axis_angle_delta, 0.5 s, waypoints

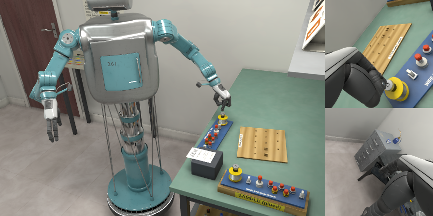R 492 -283 1081, 0 0 -100, 100 0 0, 96, tips 15 -12 123, 21 106 124, 4 106 125. L 224 508 927, 0 0 -100, -74 -68 0, 0, tips 23 -44 82, 17 -47 124, 6 -44 75. Base. Camera 1627 84 1778, -87 6 -49, 11 99 -7

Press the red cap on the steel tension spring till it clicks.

left position: 2.7 -1.8 -0.4; rotation: 0.03 -0.43 -0.90 13.3; thumb: -0.1 0.0 -0.2; index: -0.1 -0.1 0.0; middle: 0.0 0.0 -0.1
base: 0.0 -0.1 0.0
